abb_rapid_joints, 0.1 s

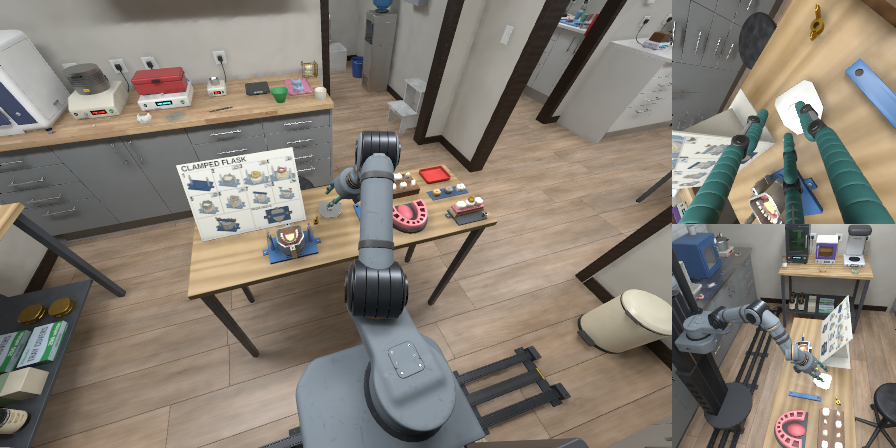R joints -4 23 56 87 59 31 97, 769 -58 87, 51 26 -82, 2 -96 -29, 50. Torso joints 868. Base. Camera 15 147 819, 63 -19 -75, -28 -96 0
MoveAbsJ [-3.6,23.4,56.5,86.9,59.4,31.0,96.8], vmax, fine, tool0;
g_MoveTo 50.4;
Set_torso [868.2];
Set_base [0.0,0.0,0.0];

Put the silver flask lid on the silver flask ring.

MoveAbsJ [-3.8,23.4,57.3,86.2,59.8,30.7,96.6], vmax, fine, tool0;
